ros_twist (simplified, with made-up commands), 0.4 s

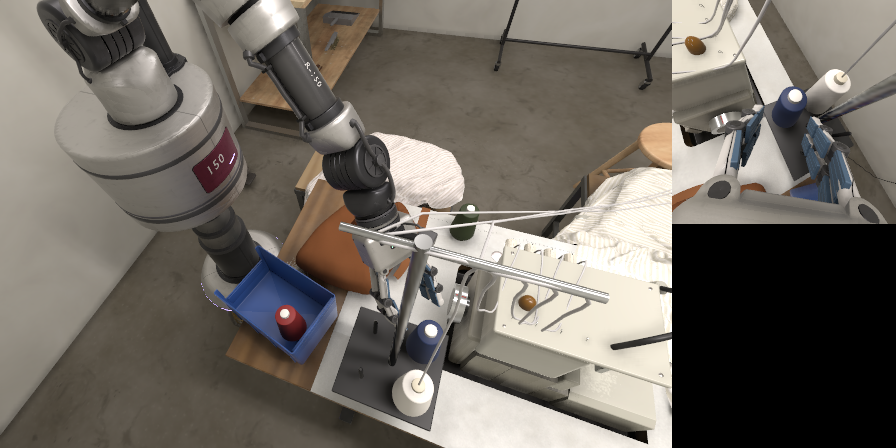R 671 -197 258, 48 -35 -80, -59 -81 0, 65. Camera 667 -420 810, -26 50 -83, 93 36 -8

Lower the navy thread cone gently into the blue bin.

twist: {linear: {x: 0.066, y: -0.056, z: -0.063}, angular: {x: -0.01, y: -0.01, z: 0.04}}
gripper: {position: 0.065}
